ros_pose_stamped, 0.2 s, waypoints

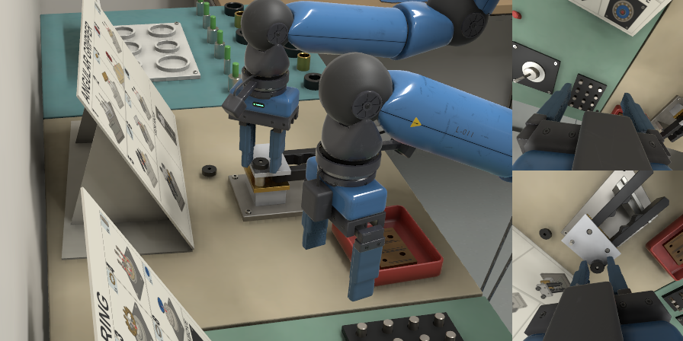R 540 -137 92, 0 0 -100, -85 53 0, 35. L 534 217 163, 0 0 -100, 24 -97 0, 94. Base. Camera 819 961 770, -20 -83 -52, -98 22 4
right_pose: {position: {x: 0.5396, y: -0.1369, z: 0.0920}, orientation: {x: 0.483, y: -0.876, z: 0.000, w: 0.002}}
right_gripper: {position: 0.0351}
left_pose: {position: {x: 0.5337, y: 0.2168, z: 0.1625}, orientation: {x: 0.993, y: 0.121, z: -0.001, w: 0.002}}
left_gripper: {position: 0.0940}
base: {forward: 0.0000, left: 0.0000, turn_left: 0.000}

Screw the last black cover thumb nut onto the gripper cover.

right_pose: {position: {x: 0.5398, y: -0.1369, z: 0.0977}, orientation: {x: 0.483, y: -0.876, z: 0.000, w: 0.002}}
right_gripper: {position: 0.0357}
left_pose: {position: {x: 0.5339, y: 0.2167, z: 0.1625}, orientation: {x: 0.993, y: 0.121, z: -0.001, w: 0.002}}
base: {forward: -0.0001, left: 0.0001, turn_left: 0.000}
